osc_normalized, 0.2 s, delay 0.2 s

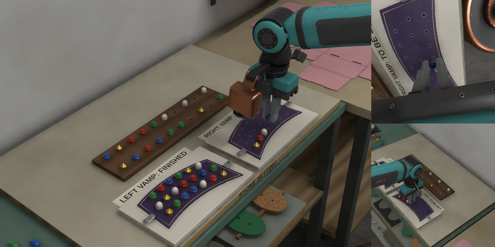R 446 184 874, 0 0 -100, -94 -33 0, 13. Camera -405 901 1648, 70 -40 -59, -51 -86 -3

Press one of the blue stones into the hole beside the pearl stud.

[0.000, 0.002, -0.035, 0.000, 0.000, 0.000, 1.00]
